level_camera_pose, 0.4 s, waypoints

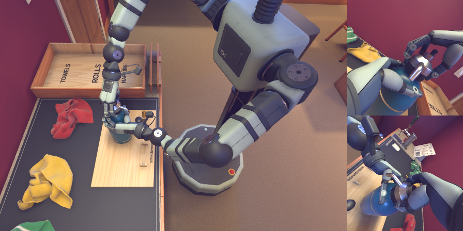R -183 673 476, 1 100 -1, -25 -1 -97, 45, tips 8 11 104, 21 68 105, 6 70 105, -8 34 48. L -188 711 477, -52 3 85, 85 -3 52, 67, tips 15 1 106, 20 -73 107, 6 -84 107, -8 -88 103. Base. Camera 1701, 5 83 55, 100 -6 0
R454668369501600499475499403045t500500500i500500500m500500500r500500500 L453678369448503585585497552067t500500500i500500500m500500500r500500500 B500500500

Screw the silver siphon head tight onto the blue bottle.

R454669369501600499451500413030t511540486i497480496m499481495r500501499 L453680369448504585585496552052t491483501i499502500m499511500r500507502
